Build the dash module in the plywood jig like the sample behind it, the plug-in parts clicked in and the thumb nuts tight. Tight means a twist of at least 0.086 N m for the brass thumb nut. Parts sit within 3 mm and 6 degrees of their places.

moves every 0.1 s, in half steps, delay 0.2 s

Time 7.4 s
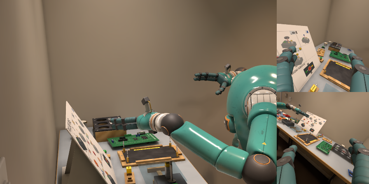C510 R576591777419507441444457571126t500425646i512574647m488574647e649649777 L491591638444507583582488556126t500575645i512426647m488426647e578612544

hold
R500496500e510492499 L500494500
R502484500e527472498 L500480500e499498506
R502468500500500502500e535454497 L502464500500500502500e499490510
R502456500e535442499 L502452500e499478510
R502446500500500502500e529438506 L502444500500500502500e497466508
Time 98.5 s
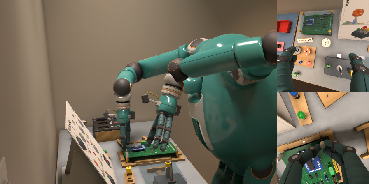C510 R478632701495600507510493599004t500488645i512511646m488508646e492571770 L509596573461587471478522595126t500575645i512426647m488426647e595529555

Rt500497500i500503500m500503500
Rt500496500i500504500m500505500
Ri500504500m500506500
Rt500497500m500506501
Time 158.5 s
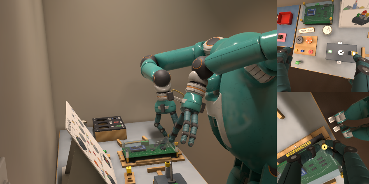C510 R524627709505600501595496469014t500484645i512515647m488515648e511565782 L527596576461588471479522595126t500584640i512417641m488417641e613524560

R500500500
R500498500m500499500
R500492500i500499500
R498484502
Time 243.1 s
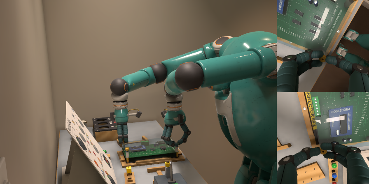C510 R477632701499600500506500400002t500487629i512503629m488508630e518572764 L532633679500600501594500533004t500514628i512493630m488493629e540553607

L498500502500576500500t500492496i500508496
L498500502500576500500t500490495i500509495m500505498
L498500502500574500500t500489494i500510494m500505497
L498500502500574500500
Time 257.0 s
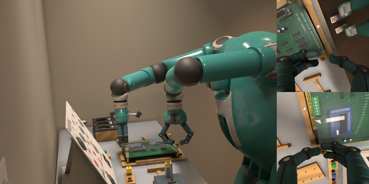C510 R477632701499600500506500400002t500487629i512503629m488508630e518572764 L532632679500600501599500487024t500521630i512482630m488480630e540551608

L500500500
hold
hold
hold
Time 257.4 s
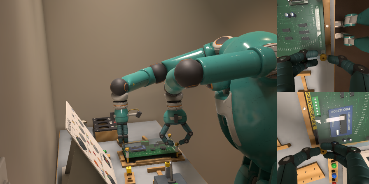C510 R477632701499600500506500400002t500487629i512503629m488508630e518572764 L532632679500600501600500504020t500519630i512482631m488482630e540551607

L502502502
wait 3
L500500500500502498500t500496500i500505500m500505500
L500500500500504498500
L500500500500506500500t500496500i500505500
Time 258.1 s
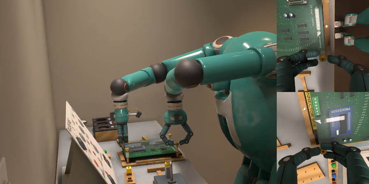C510 R477632701499600500506500400002t500487629i512503629m488508630e518572764 L532632679500600501600500504020t500519630i512482631m488482630e540552608

L498500500500506500500t500497500i500505500m500505500
L498500500500506500500t500497500i500505500m500505500
L498500500500506500500t500502500i500505500
L498500500500506500500i500505500m500499500
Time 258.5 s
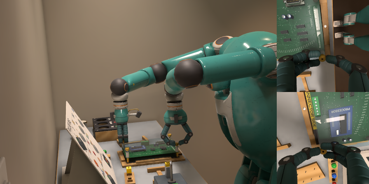C510 R477632701499600500506500400002t500487629i512503629m488508630e518572764 L532632679501600501600499500009t500515630i512489631m488488630e540551608

L500502500500506500500i500505500m500499500
L500502500500514500500t500496498i500501499m500502499
L500502500500526500500t500491496i500504497m500506497
L500502498500538500500t500492496
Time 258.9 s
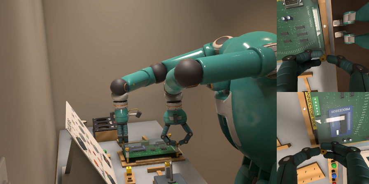C510 R477632701499600500506500400002t500487629i512503629m488508630e518572764 L532632679501600501600499493009t500516630i512493631m488489631e540551608

L500502500500546500500i500505497
L498502500500550500500t500493496i500506497m500506497
L498502500502552500500t500492495i500507496m500507497
L498500500502552500500t500491495e500488502
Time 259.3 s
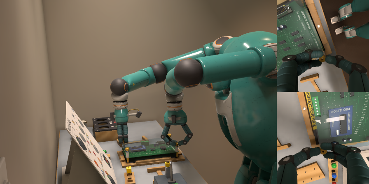C510 R477632701499600500506500400002t500487629i512503629m488508630e518572764 L532633679501600501594499466005t500513629i512493630m488491630e539551608

L500500500500552500500t500490494i500508495m500507497
L500500502500552500500t500489493i500509495m500508496
L498500502500548500500t500488492
L498500502500530500500t500487492i500509495m500510495
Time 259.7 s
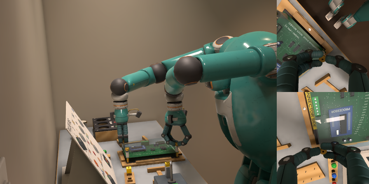C510 R477632701499600500506500400002t500487629i512503629m488508630e518572764 L532633678501600501575500433003t500513628i512494629m488492629e539549608

Lt500487493m500508496
hold
hold
L500500502500516500500m500508495
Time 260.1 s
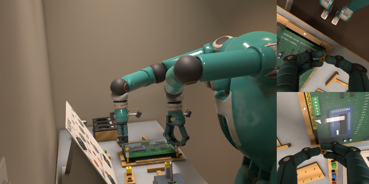C510 R477632701499600500506500400002t500487629i512503629m488508630e518572764 L532633678500600501561501421002t500513628i512494629m488494629e539549608

L500500502500534500500
L500500502500542500500
L500500502500542500500
L500500502500542500500
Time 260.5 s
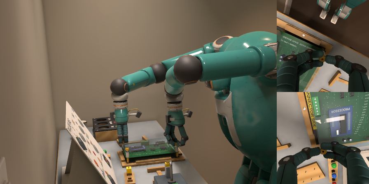C510 R477632701499600500506500400002t500487629i512503629m488508630e518572764 L532633678500600501548501412002t500513629i512493630m488494629e539548608

Ri500495497m500487492 L499500504500538500500
L501500504500524500500
hold
hold
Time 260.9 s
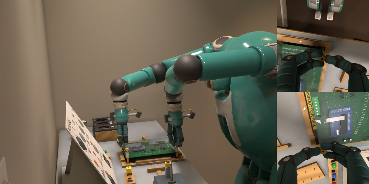C510 R477632701499600500506500400002t500487629i512503629m488508630e518572764 L532633678500600501522501402001t500512629i512492630m488497628e539548609

Rt500510494i500496498m500490494
Rt500504498i500499499m500496498 Lt500492495i500506496m500500498
Rt500499500i500501500m500501500 Lt500501499i500497499m500491501
Rt500498500i500502500m500502500 Lt500507501i500490500m500485502
Rt500497500i500503500m500503500 Lt500508502i500490501m500484503
Rt500496500i500504500m500503500 Lt500508502i500490501m500486502
